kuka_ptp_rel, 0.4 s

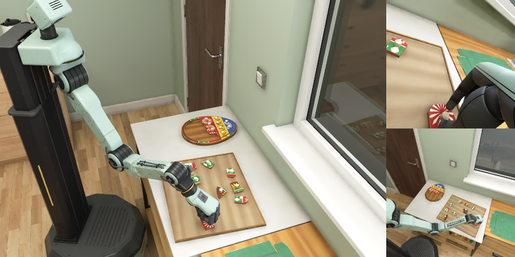R joints 33 33 81 9 -78 -13, 690 -335 795, 0 1 -100, 95 -32 0, 10, tips 19 35 148, 21 77 150, 8 52 89, -13 49 80. Torso joints 530. Base. Camera 762 -1345 2025, -10 79 -60, 99 11 -2

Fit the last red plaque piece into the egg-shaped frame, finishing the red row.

PTP_REL {A1 0.01, A2 -0.19, A3 -0.46, A4 0.03, A5 0.64, A6 -0.11}
GRIP(10.6)
